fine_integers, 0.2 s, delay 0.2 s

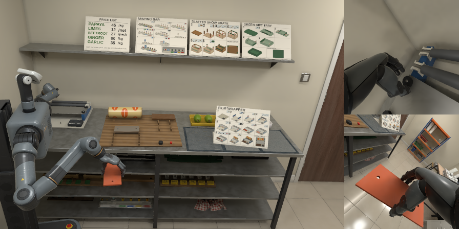R 487 -305 200, -1 0 -100, 100 -1 -1, 84, tips 17 -4 124, 28 97 125, 6 97 125, -17 97 122. L -74 871 101, -5 4 -100, 77 -64 -7, 43, tips 17 -15 124, 26 -74 125, 6 -75 125, -13 -40 67. Base. Camera 484 -1521 1131, 22 87 -43, 97 -22 6
48699,-30470,20039,-22356,-22024,98,8441,1728,-392,12418,2815,9685,12514,560,9714,12507,-1707,9705,12176,-7395,87133,10094,-27927,-13063,486,4339,1727,-1458,12403,2601,-7414,12470,560,-7480,12488,-1311,-4038,6684,0,0,0

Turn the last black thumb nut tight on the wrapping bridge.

48591,-30398,20154,-22362,-22031,82,6957,1837,2811,12519,3317,7796,12659,60,8716,12407,-2360,9176,12261,-9789,89377,9957,-27961,-13061,513,3744,1480,-2084,12313,2604,-7393,12467,560,-7528,12451,-1329,-4036,6694,-13,0,25
